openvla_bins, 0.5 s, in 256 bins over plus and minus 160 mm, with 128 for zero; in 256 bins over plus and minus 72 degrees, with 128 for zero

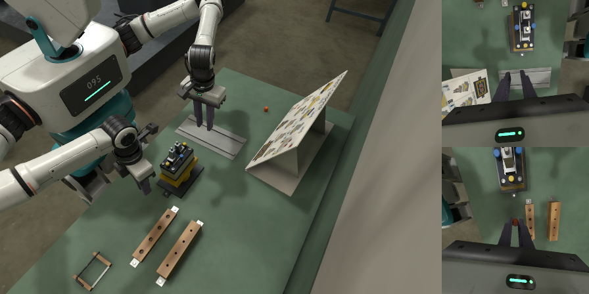R -229 122 824, -1 61 79, 69 57 -43, 16. L -54 -76 923, -1 61 79, -89 -36 27, 27. Base. Camera 882, 1 -60 -80

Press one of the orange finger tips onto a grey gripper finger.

169 49 132 128 128 128 18 189 98 189 129 125 123 54 128 128 128
